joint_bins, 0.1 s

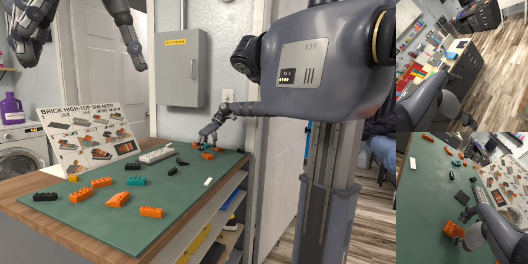R joints -58 -1 71 110 86 -67 -65, 21 -519 55, 0 0 -100, 99 -13 0, 39, tips 15 20 125, 24 73 126, 6 74 125, -10 41 66, -22 39 60. L joints 88 21 -65 91 54 -98 60, 607 53 398, 0 0 -100, -100 0 0, 96, tips 15 12 123, 21 -106 124, 4 -106 125, -13 -107 122, -28 -104 102. Torso joints 828. Base. Camera 651 352 371, -54 -82 -21, -84 54 2

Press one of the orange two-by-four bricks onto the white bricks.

129 128 127 126 127 129 126 103 128 128 128 128 128 128 128 128 128 128 128 128 128 128 128 128 128 128 128 128 128 128 255 128 128 128 128 128 128 128 128 128 128 128 128 128 128 128 128 128 128 128
